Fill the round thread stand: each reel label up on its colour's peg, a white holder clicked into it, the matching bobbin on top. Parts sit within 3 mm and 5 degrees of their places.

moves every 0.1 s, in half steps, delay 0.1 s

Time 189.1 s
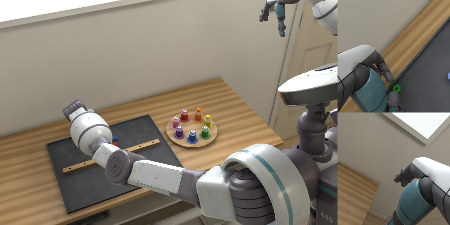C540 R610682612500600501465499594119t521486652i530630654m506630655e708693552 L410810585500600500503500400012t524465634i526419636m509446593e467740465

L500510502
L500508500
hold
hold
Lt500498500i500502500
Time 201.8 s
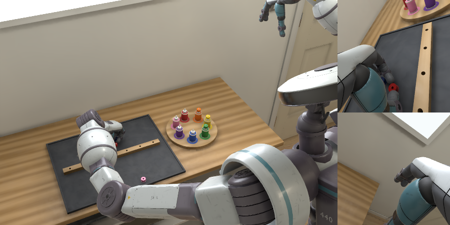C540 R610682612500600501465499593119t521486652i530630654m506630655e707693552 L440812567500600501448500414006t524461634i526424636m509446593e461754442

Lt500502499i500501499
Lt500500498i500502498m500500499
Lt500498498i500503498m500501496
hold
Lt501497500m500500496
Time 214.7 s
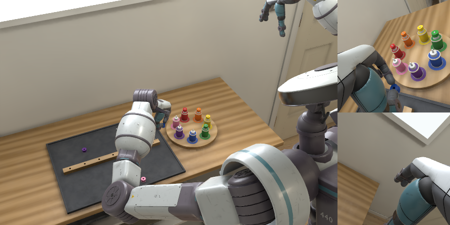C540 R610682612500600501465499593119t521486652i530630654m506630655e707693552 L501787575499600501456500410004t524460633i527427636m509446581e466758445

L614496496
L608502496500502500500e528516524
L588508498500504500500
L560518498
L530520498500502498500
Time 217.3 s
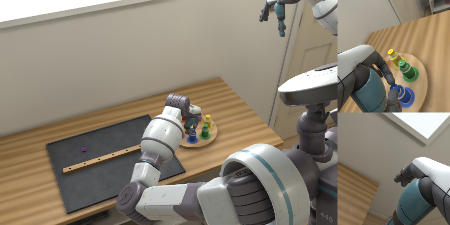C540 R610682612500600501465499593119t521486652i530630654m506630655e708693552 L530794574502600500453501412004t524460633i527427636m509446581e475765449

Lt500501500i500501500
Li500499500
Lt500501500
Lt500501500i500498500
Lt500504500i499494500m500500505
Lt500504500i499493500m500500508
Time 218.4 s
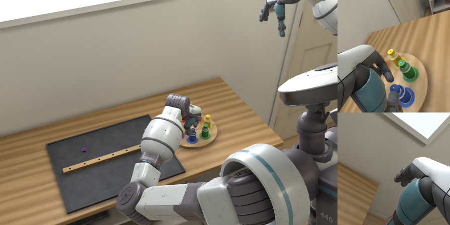C540 R610682612500600501465499593119t521486652i530630654m506630655e708693552 L530794574502600500453501412012t524464633i526419636m509446592e475765449

L482456484500512500500
L458466456500514500500
L436488430500514500500
L422504418500512500500
L418514414498512500500
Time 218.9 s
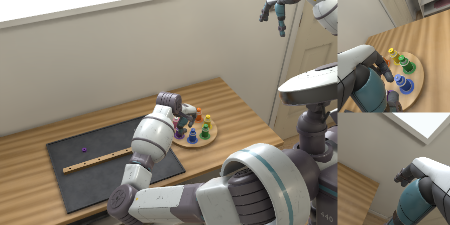C540 R610682612500600501464499593119t521486652i530630654m506630655e708693552 L518787562501600501444501417012t524465633i526419636m509446593e465761438

L420522414498512500500
L420524416498514500500
L422526416498514500500
L420522418498514500500
L420524416498512500500
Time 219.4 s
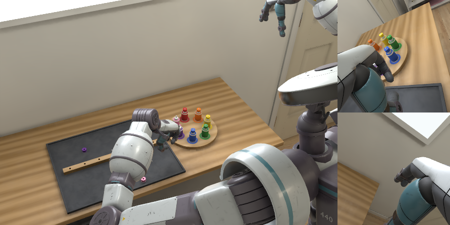C540 R610682613499600501465499593119t521486652i530630654m506630655e708693552 L498793541500600501434501425012t524465633i526419636m509446593e455758414

L420524416498512500500e470468412
L422526416498512500500
L424528422500514500500
L430536428500514500500
L448540444498512500500
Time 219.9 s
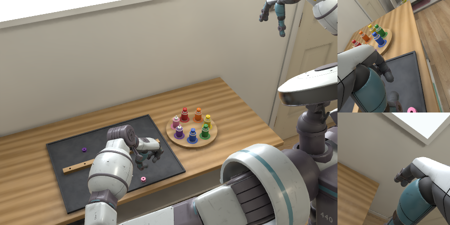C540 R610682612500600501465499593119t521486652i530630654m506630655e708693552 L479800520500600501426501433012t524465633i526419636m509446593e450750393

L470542468498512500500
L490534488498510500500
L496518498
hold
hold
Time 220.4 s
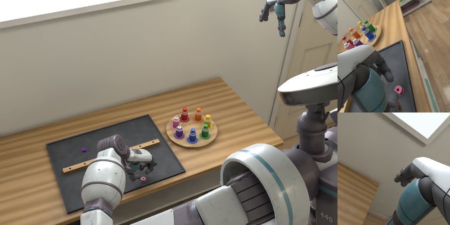C540 R610682613500600501465499594119t521486652i530630654m506630655e708693552 L474807516500600500422500437012t524465633i526419636m509446593e450751391

hold
L504512498
L508522498
L508524498
L502516500
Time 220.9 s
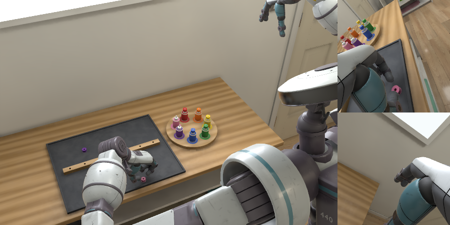C540 R610682612500600501465499593119t521486652i530630654m506630655e708693552 L475810516500600500422500437012t524465633i526419636m509446593e451752391

L500512498
L500510498
hold
hold
Lt500499500i500502500
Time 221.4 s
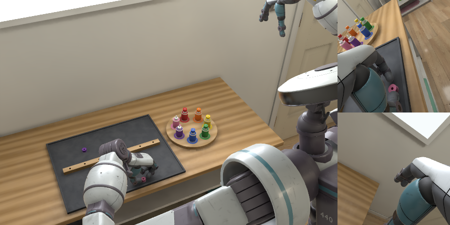C540 R610682612500600501465499593119t521486652i530630654m506630655e708693552 L475812515500600500422500437012t524464633i526419636m509446593e451753390

Lt500495500i500506500
hold
Li501506500
Li501506500
Lt500503500i500501499
Lt500500499i500502498m500500498
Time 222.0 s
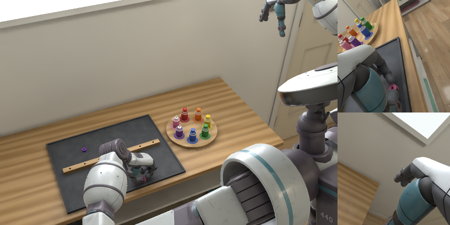C540 R610682612500600501465499593119t521486652i530630654m506630655e708693552 L475812515500600500422500437004t524461634i527426636m509446593e451753390

Lt500498498m500501496
Lt501496499i501504499
Lt500497499i500503499m500500496
Lt500498500m500500496
hold
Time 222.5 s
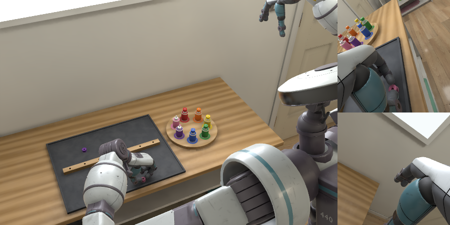C540 R610682612500600501465499593119t521486652i530630654m506630655e708693552 L475812515500600500422500437005t524462633i527427635m509446588e451753390

Lm500499498
L500498500
L500480500
L500456504500498500500
L508430522500496500500
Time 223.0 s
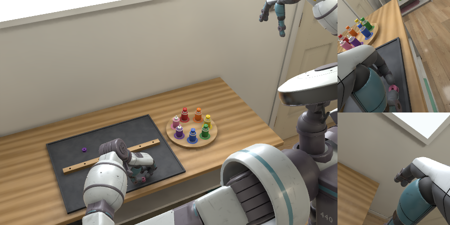C540 R610682612500600501465499593119t521486652i530630654m506630655e707693552 L475809515500600500422500437005t524462634i527427635m509445585e450751390

L520422542500496500500
L532434570500496500500
L540456592500496500500e508510592
L546474604500496500500
L546478608500496500500
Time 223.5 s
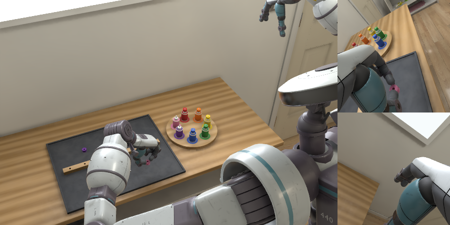C540 R610682612500600501465499594119t521486652i530630654m506630655e708692552 L482794531500600500424500434005t524462634i527428635m509445585e451752409

L548484606500496500500
L548482606t500497499
L546480606502496502500t500496498
L546482608502496502500i501503499m500500499
L546482608502496500500t501496498m500500498
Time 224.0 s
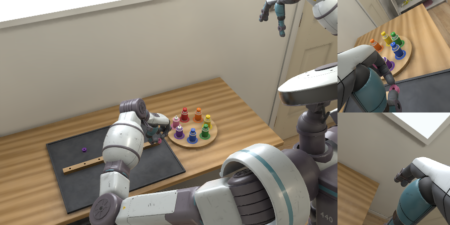C540 R610682612500600501465499594119t521486652i530630654m506630655e708692552 L494789558500600499427500432005t524461633i527427635m509445585e460754437

L548484608502496500500i501504499m500500497
L548488608502496502500
L546492606502496502500m500499498
L544498600502494502500e548480590
L540504590e546480578
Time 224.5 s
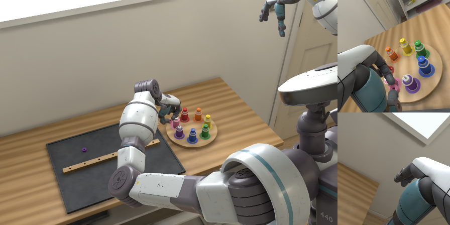C540 R610682612500600501465499594119t521486652i530630654m506630655e707693552 L506785585500600499429500430005t524461633i527427636m509445582e473750463

L528514566502496500500
L516520542502496500500
L506520516
L502508504
Lt500497499i500503498
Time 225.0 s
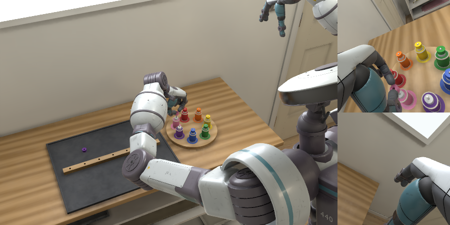C540 R610682613500600501465499593119t521486652i530630654m506630655e707693552 L512789598500600499431500428005t524461633i527427636m509444581e479749471

Lm500501502
hold
Lm500501503
L498502500502500498500
L496502498502500492500
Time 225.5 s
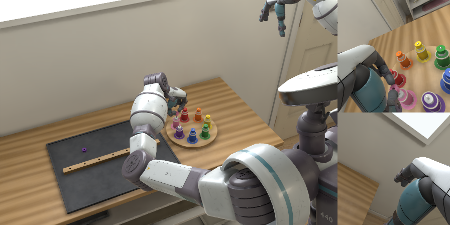C540 R610682613500600501465499593119t521486652i530630654m506630655e708693552 L512789598500600500431500428004t524461633i527427636m509446584e479750471

L496506498502500490500
L498508500
L500508504
L502506504
L502508502
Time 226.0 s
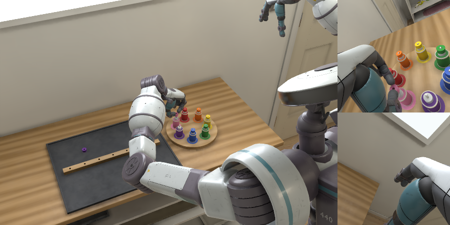C540 R610682612500600501465499593119t521486652i530630654m506630655e708693552 L512790598505600501431504428004t524461633i527427636m509446585e479751470

L500512500
L498512500
L498512500
L500512498
L500510498
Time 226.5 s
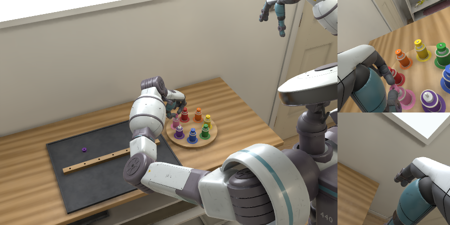C540 R610682612500600501465499593119t521486652i530630654m506630655e707693552 L512793598505600501431504428004t524461633i527427636m509446585e480752470

hold
hold
Lt500498499i500502499
Lt500499500i500501500
Lt500501500i500499500
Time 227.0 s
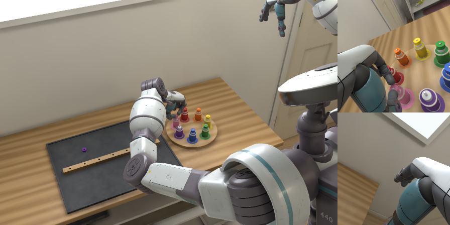C540 R610682612500600501465499593119t521486652i530630654m506630655e708693552 L512794598505600501431504428004t524461633i527427636m509446585e480752470

hold
Lt500502500i500498500
Lt500504500i499494500m500500503
Lt500504500i499493500m500500506
Lt500502500m500500506
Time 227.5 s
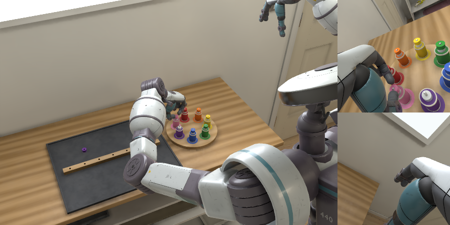C540 R610682612500600501465499593119t521486652i530630654m506630655e708693552 L512794598505600501431504428011t524465633i526422636m509446588e480752470

Lt500499500m500500505
Lt500499500
L500498500
L500480500500496500500
L494460498500492500500
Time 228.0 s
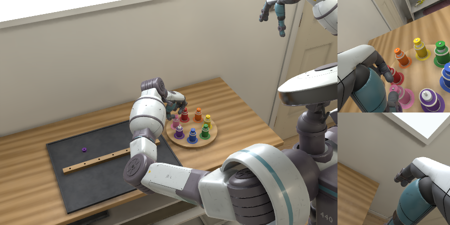C540 R610682613500600501465499593119t521486652i530630654m506630655e708693552 L512793598505600501432504427012t524465633i526419636m509446593e480752470

L464458488500492502500
L430474474500492502500
L404494464500492500500
L394506460498492500500e456492452
L390514458498490500500
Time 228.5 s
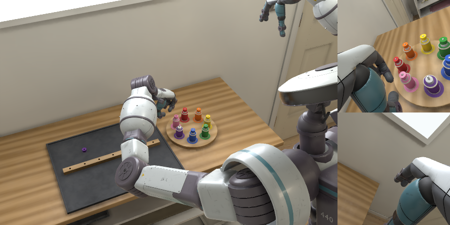C540 R610682612500600501465499593119t521486652i530630654m506630655e708693552 L494788592504600501437503422012t524465633i526419636m509446593e471750462

L392512460500492500500
L394514460500492502500
L394514460500492502500
L392514460498490502500
L392516460498490502500
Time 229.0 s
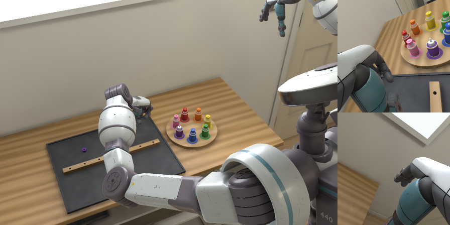C540 R610682612500600501465499594119t521486652i530630654m506630655e708693552 L466791581503600501444503417012t524465633i526419636m509446593e463749451

L394514462500492502500e474484470
L394516460500492502500
L394514460500492502500
L394516458498492502500
L394514460498492502500
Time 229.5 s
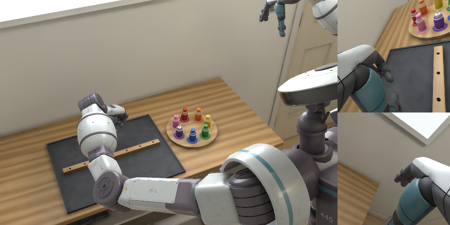C540 R610682612500600501465499593119t521486652i530630654m506630655e708693552 L439795571502600501450502414012t524465633i526419636m509446593e458746445

L392514460498490502500
L394514460500490502500
L396516460500492502500
L404524464500492502500
L416530470500490502500
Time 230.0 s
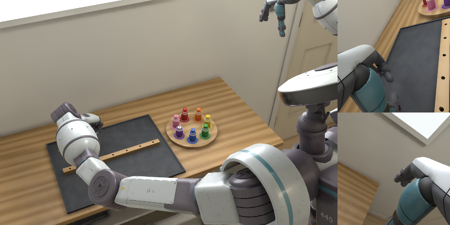C540 R610682612500600501465499593119t521486652i530630654m506630655e708693552 L412799561501600501457501410012t524465633i526419636m509446593e455741445

L446538480498490504500
L472538490498492504500
L492526498e500502500
hold
hold
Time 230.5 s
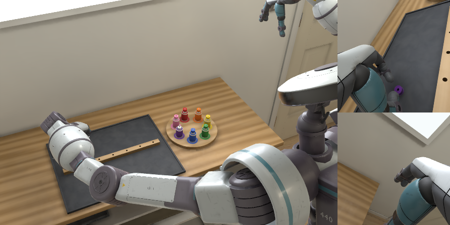C540 R610682613500600501465499594119t521486652i530630654m506630655e707693552 L404806559500600500461500408012t524465633i526419636m509446593e455740447

hold
L506514502
L508524502
L508528502
L502518500
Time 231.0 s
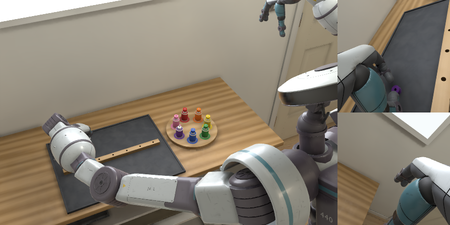C540 R610682612500600501465499593119t521486652i530630654m506630655e707693552 L405810559500600500462500408012t524465633i526419636m509446593e456742447

L500512500
L500508500
hold
hold
L500500500t500499500i500502500
Lt501495500i501505500
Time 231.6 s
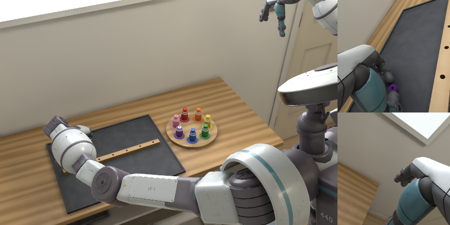C540 R610682612500600501465499593119t521486652i530630654m506630655e707693552 L405812559500600500461500408012t524465633i526419636m509446593e457742448

Li501505500
Lt500497500i501505500
Lt500498500i501505500
Lt500502499i500501499
Lt500500498i500502498m500500498
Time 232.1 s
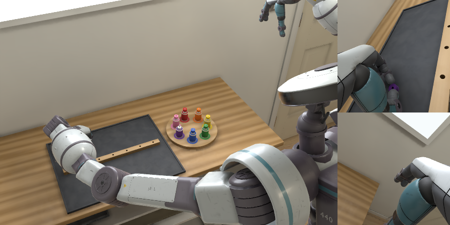C540 R610682612500600501465499593119t521486652i530630654m506630655e707693552 L405812559500600500461500408004t524461634i527426636m509446593e457742447

Lt500498498i500502498m500501496
Lt500497499i500504499
Lm500500496
Lm500500496
Lm500500496
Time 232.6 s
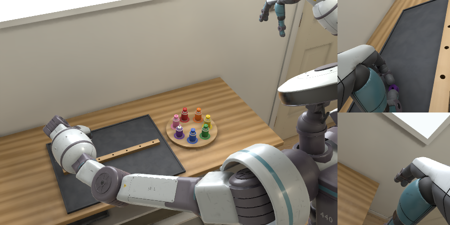C540 R610682612500600501465499593119t521486652i530630654m506630655e707693552 L405812559500600500461500408004t524461633i527427635m509446587e457742447

Lm500500496
Lm500500497
hold
Lm500499498
hold
hold
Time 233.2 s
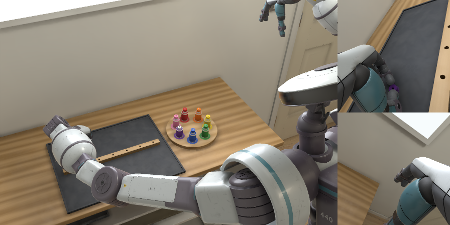C540 R610682612500600501465499593119t521486652i530630654m506630655e707693552 L405812559500600500461500408005t524461633i527427635m509446581e457742447

L500482500500502500500
L502458500
L518430504500504500500
L540422508500504500500
L572436516500506500500
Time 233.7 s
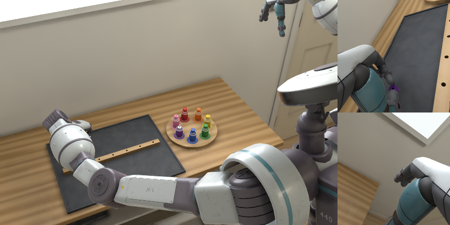C540 R610682612500600501465499593119t521486652i530630654m506630655e707693552 L409800560499600500459500409005t524461633i527427635m509445581e454741443

L596458520e492514466
L610480524500504498500e498520472
L612486524500504498500e504520480
L612490524500506498500e508522490
L614488524500506498500e510520496
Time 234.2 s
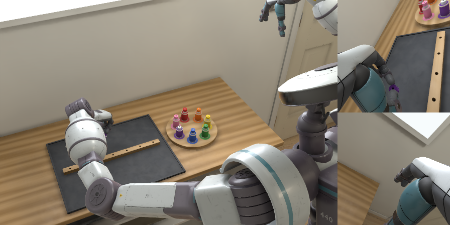C540 R610682612500600501465499593119t521486652i530630654m506630655e708693552 L436793565499600500456500410005t524461633i527427635m509445581e454745436

L614490524500506498500e512520502
L614488524e514516508
L612490524500504498500e514516512
L612488524500506498500
L614488524
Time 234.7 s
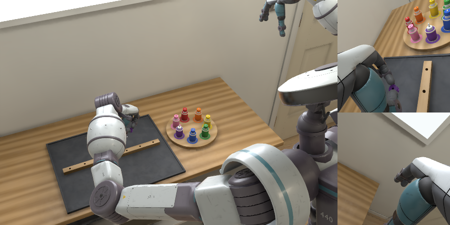C540 R610682612500600501465499594119t521486652i530630654m506630655e707693552 L465790571499600500452500412005t524461633i527427635m509445581e457750439

L612486526500504500500
L612490524500504500500
L614488524500506498500
L612488524500506498500
L612490524
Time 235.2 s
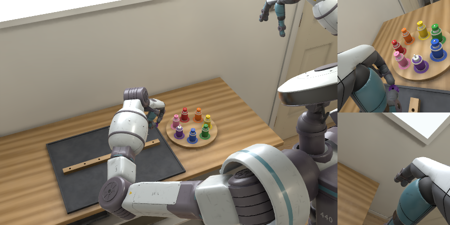C540 R610682612500600501465499594119t521486652i530630654m506630655e707693552 L494787577500600500448500414005t524461633i527427635m509445581e464754447

L606494522502504500500e528508536
L596498520502506500500
L568512514
L540524508500504498500
L514520502
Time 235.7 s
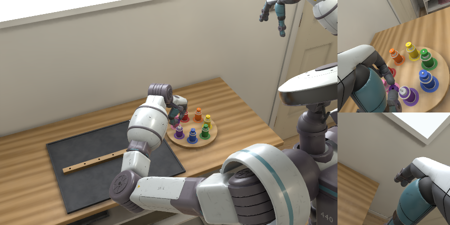C540 R610682612500600501465499593119t521486652i530630654m506630655e708693552 L515788581500600500445500416005t524461633i527427635m509445581e470756454

hold
L500500500500500500500
hold
hold
L500502500496500498500
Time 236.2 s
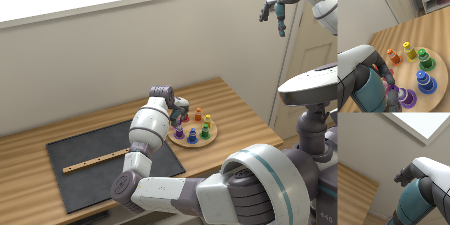C540 R610682612500600501465499593119t521486652i530630654m506630655e708693552 L515789581500600500445500416005t524461633i527427635m509445581e471757454

L502502498492500496500
L502504500492500496500
L500508502
L500510502
L500510502
